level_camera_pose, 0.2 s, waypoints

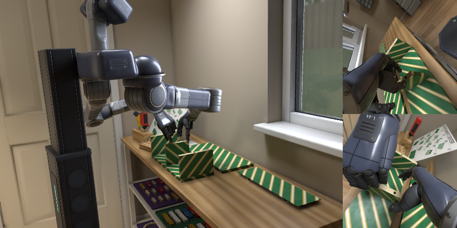R 37 418 1496, -15 98 -9, -39 3 92, 83, tips 15 -1 125, 24 97 126, 6 98 125, -10 40 66, -21 39 60. L -38 419 1460, 27 96 10, -39 1 92, 14, tips 15 -27 125, 15 -69 125, 6 -44 74, -10 -40 66, -22 -39 59. Base. Camera 1330, -1 20 98, 100 6 0
R509605624485598491461503592083t500500500i500500500m500500500r500500500l500500500 L490605615527596510461501592014t500500500i500500500m500500500r500500500l500500500 B500500500

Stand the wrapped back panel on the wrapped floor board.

R509604624485598491461503592066t500510500i500490500m500488500 L491604615527596511461501592010t500498500i500504500
